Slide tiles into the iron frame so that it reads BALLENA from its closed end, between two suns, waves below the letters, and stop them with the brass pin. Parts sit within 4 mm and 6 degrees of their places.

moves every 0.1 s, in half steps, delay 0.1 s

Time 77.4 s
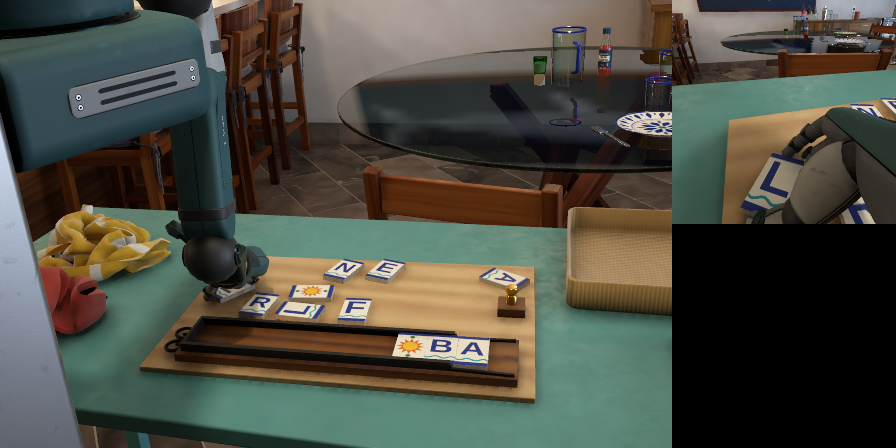C523 R443645530459581541569499572044t519507624i516588625m506544567e447514487

R492498506471456461500
R494498506476454463500
R495500503480452463500
R493500504485450463500t493505500
R492502502489448463500
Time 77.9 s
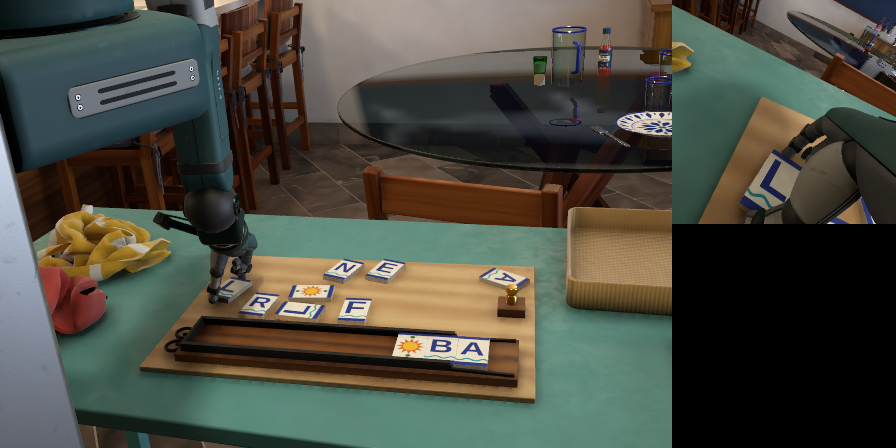C523 R442644530481598508534500594044t520507624i515588625m506544567e445506489

R492502502494446463500
R494502501497446463500
R494502501501446463500
R492504497505448463500t500506500
R491504496509448461500
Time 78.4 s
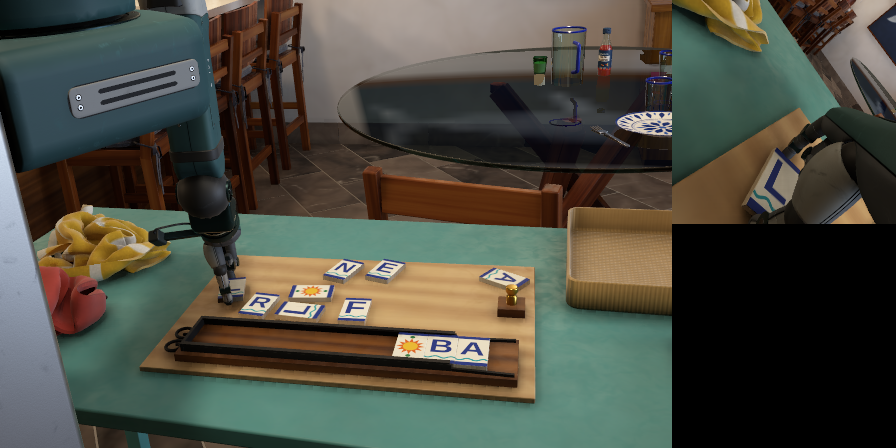C523 R442644530513599502487500599044t514506624i515587625m506544567e442504489

R493504495512450462500
R493506495516452462500
R493508495521454462500
R494508494522462466500
R494506494519470472500t500504500i500496500
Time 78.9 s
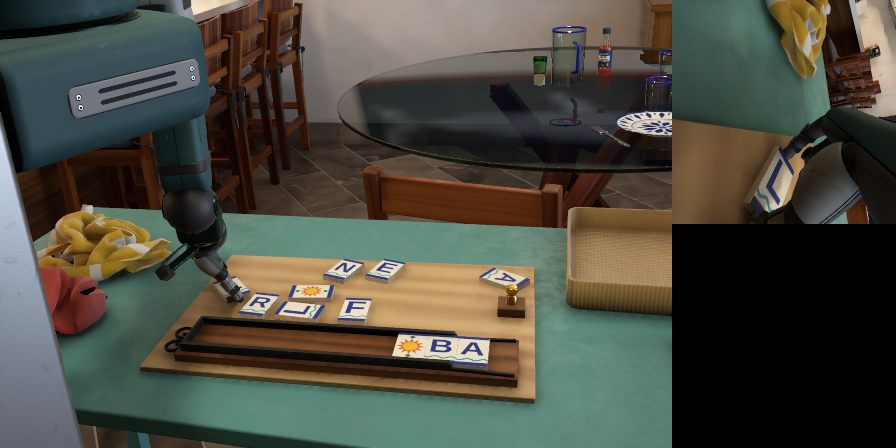C523 R442644530541587526446500584044t515507624i515587625m506544567e438509488

R496504497512482485500t501501500i501499500
R497504499506494494500t501499500i501501500
Rt501497500i501503500
Rt500495500i500505500
R498502501t501493500i500507500m500500503
